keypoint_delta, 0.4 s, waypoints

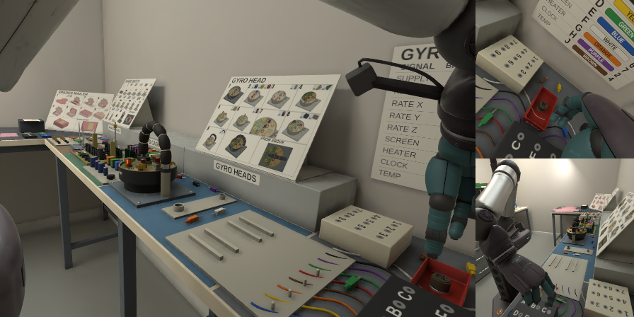R 250 136 284, 1 100 0, 73 -1 68, 59, tips 15 9 124, 23 84 125, 6 84 125, -10 40 66, -21 40 59. Base. Camera 1081, 1 21 98, 100 -7 0

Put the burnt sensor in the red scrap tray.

R451472455495500495502501501t500500500i500500500m500500500r500500500l500500500 B500500500
